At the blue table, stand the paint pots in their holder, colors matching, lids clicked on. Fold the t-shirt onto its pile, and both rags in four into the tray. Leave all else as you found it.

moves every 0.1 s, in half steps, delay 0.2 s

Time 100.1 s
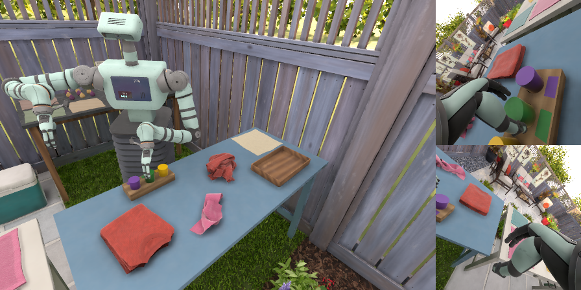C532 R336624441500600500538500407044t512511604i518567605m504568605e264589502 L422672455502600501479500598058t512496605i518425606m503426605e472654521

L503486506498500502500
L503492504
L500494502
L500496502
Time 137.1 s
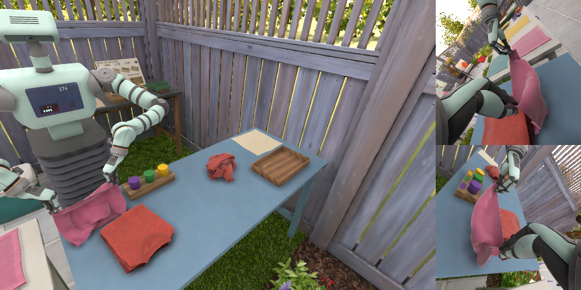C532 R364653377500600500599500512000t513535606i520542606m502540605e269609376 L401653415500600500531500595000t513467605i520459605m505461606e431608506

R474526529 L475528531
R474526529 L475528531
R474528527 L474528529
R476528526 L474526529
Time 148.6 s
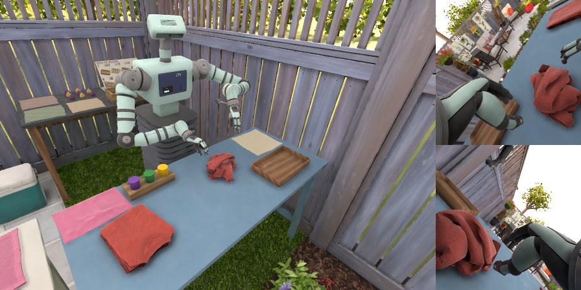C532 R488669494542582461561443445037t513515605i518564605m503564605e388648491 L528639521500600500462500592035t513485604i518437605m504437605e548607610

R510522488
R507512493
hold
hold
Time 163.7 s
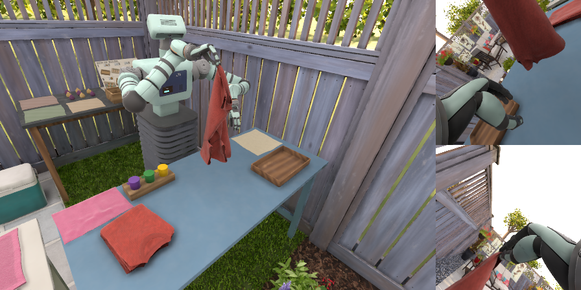C532 R502545469565557450545418465000t512533605i518540605m503540606e419583458 L528640521500600500462500592035t513485604i518437605m504437605e548607611

Re440398504
Re450404515
Re455408522
Re464416528
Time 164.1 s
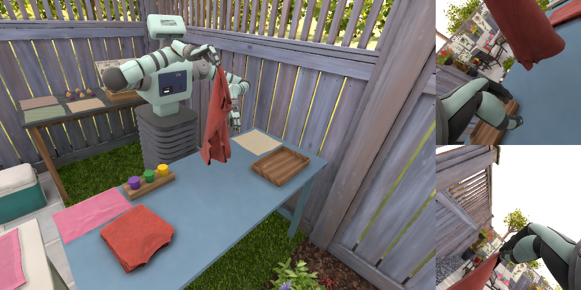C532 R502545469565557450545418465000t512533605i518540605m503540606e405560456 L528639521500600499462500592035t513485604i518437605m504437605e548607611

Re469418536
Re474422541
Re481426546
Re486428549
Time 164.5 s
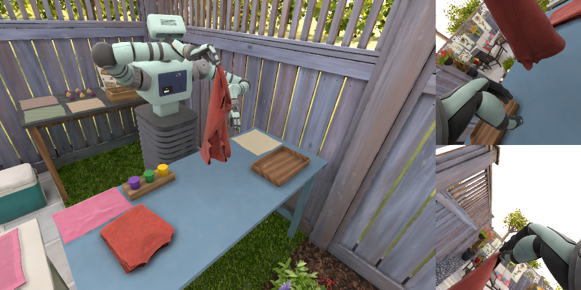C532 R502545469565557450545418465000t512533605i518540605m503540606e397541463 L528640521500600500462500592035t513485604i518437605m504437605e548607611

Re488436549
R494498501500496502500 L500492502500502500500
R492498499500490502500e484498503 L502486502500506500500
R492498499500482502500 L506480499500508500500
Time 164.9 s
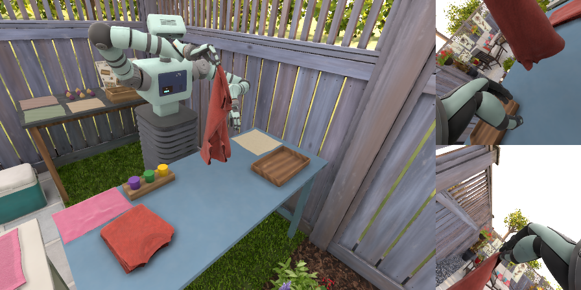C532 R502545469565557451546418465000t512533605i518540605m503540606e393526473 L528639521500600500462500593035t513485604i518437605m504437605e548607611

R490500502500474502500 L510474498500512500500
R488500502500470502500 L510468500500514500500
R488498502500470502500 L512466500500514500500
R488498502500468502500 L512466500500514500500
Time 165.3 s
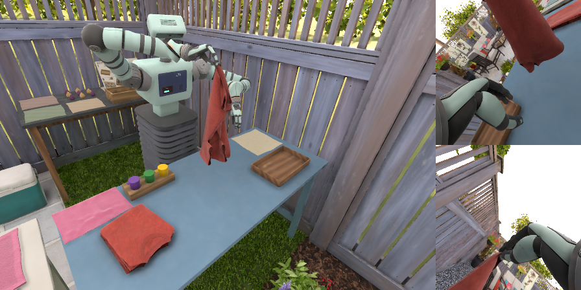C532 R501545469571559461552419473000t511533605i518540605m503540606e387527472 L531635521499600500469500595035t513485604i518437605m504437605e549604612

R490500502500468502500 L512468502500514500500
R490498504500468502500 L512468502500516498500
R490498504500468502500 L512468500500516500500
R490500502500468502500m502488493 L512468500500514500500
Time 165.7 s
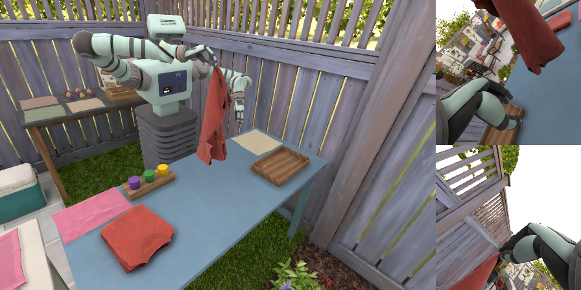C532 R499546470577560479558420486000t511533605i518540605m503540607e380533468 L534628521500600500480500598035t513485604i518437605m504437605e550599613

R490500504500468502500 L512468502500514500500
R490498504502470502500 L512468502500514500500
R490498504502470502500 L512468500500514500500
R490500504500468502500 L512468500500514500500
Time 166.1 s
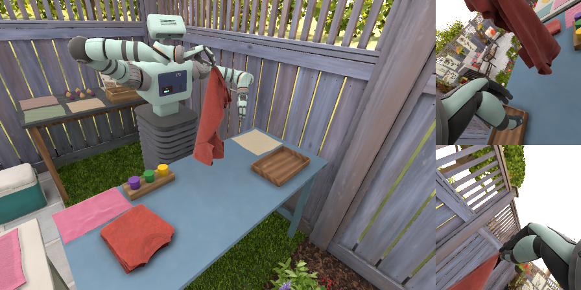C532 R497546471579561498561421500000t511533605i518539605m503540607e376537466 L537622520500600500491500600035t513485604i518437605m504437605e551596614

R490500504500468502500 L512468500500514500500
R491500506500468502500e512522486 L508468501500514500500
R489500506500468502500e516522485 L506468501500516498500
R489500506500470502500e518518487 L502468500500516498500
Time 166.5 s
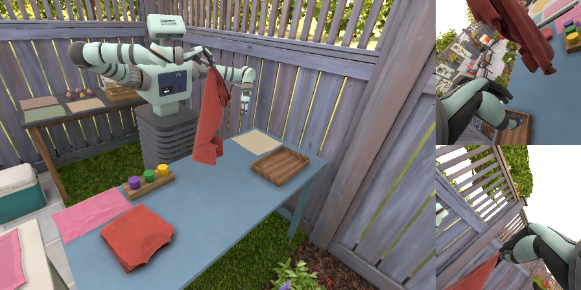C532 R496547472576563516561422514000t511533605i518539605m503541607e376541464 L540615520499600500502500600035t513485604i518437605m504437605e552592613

R489498508500470502500e522516488 L500468498500514502500
R489500508500468502500e527514489 L497466496501510508500
R489500508498468502500 L495466495504508513500
R489500508498468502500 L491464493505508515500
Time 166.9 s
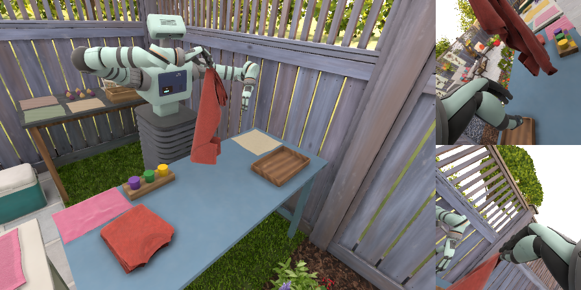C532 R493547473569564533558423528000t511533605i518539605m503541607e379545461 L540609519499600500513500599035t513485604i518437605m504437605e552590611

R489502508498468502500 L487464492505508515500
R487502508498470500500 L482464491505508515500
R488500510498470500500 L480466491503506516500
R488500512498468500500 L480466491503506518500
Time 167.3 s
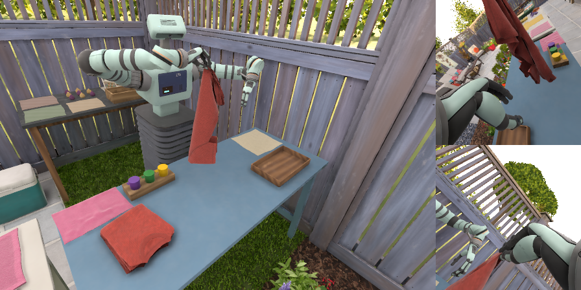C532 R491549475558566548550425542000t511533605i518539605m503541607e385547460 L538602518487599504520498598035t513485604i518437605m504437605e553586606

R488502512498468502500 L480464489505508517500
R488502512498470502500 L480466489505508515500
R488502512498470502500 L480466491505508515500
R488502512498468500500 L478466491503508516500
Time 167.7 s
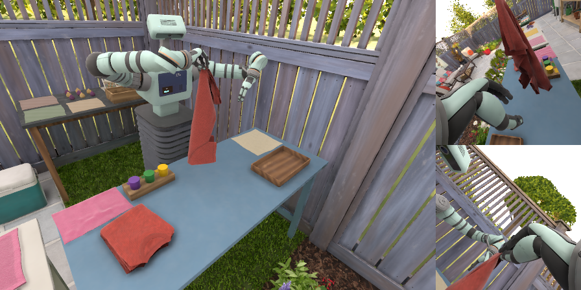C532 R488549477545567559540426554000t511533605i518539604m503541607e392549459 L534594515475596509525498597035t513485604i518437605m504437605e552582601

R488500512498468500500 L478466491503508516500
R488502512498470502500 L478466491505508517500
R488502514498470502500 L480466491505506517500
R488502514496468501500 L478464490505506515500
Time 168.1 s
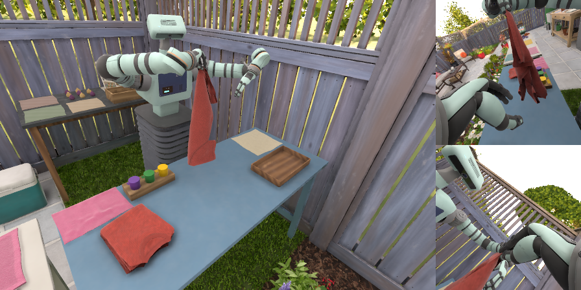C532 R486550480530568567526427563000t510534605i518539604m503541607e401550459 L529587513464592514532498595035t513485604i518437605m504437605e552579595

R488502512496468501500 L478466490503508516500
R486502513498470502500 L480468491503508516500
R488500514498474502500 L483470493504506513500
R490498512498480502500 L485478494504504510500
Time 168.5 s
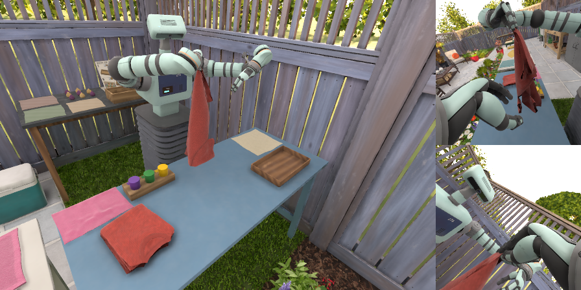C532 R483552482513570570512428569000t510534605i518538604m503541607e410552460 L524580510454587519537500593035t513485604i518437605m504437605e550576589

R493498507500488500500 L489486498501502506500
R495498505500494500500 L494490501
hold
hold
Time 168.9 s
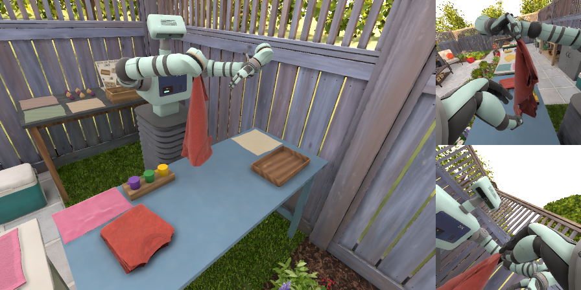C532 R481552483504570571503429570000t509534605i518538604m503542608e416553462 L522576509449583522540500592035t513485604i518437605m504437605e549574585

hold
hold
R497498505
hold
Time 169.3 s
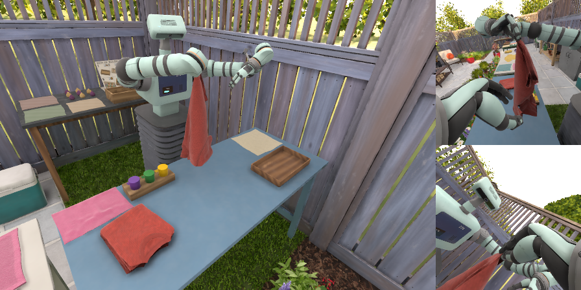C532 R481552483503570571503429570000t509535605i518538604m503542608e416553462 L522576509449583522540500592035t513485604i518437605m504437605e549574585

R497498505
hold
hold
hold
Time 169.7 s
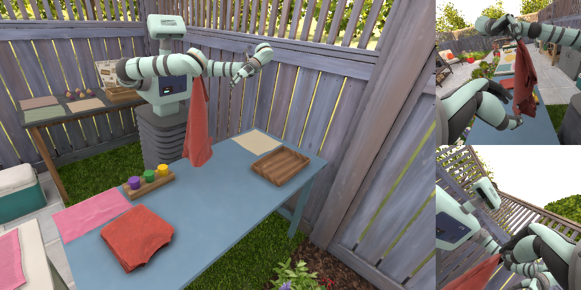C532 R481552484503570571503429570000t509535605i518538604m503542608e416553462 L522576509449583522539500592035t513485604i518437605m504437605e549574585

hold
hold
hold
hold
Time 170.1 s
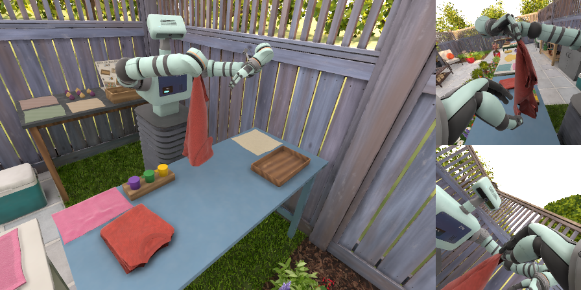C532 R481552484503570571503429570000t509535605i518538604m503542608e416553462 L522576509449583522539500592035t513485604i518437605m504437605e549574585

hold
hold
hold
hold
hold
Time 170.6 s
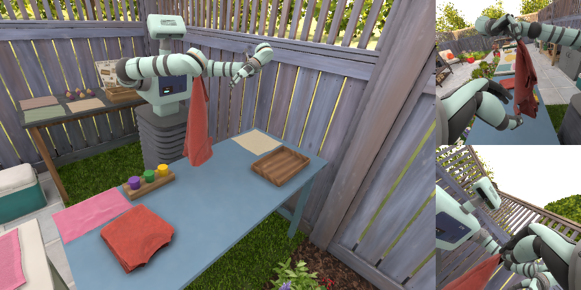C532 R481552484503570571503429570000t509535605i518538604m503543608e416553462 L522576509449583522539500592035t513485604i518437605m504437605e549574585

hold
hold
hold
hold
hold
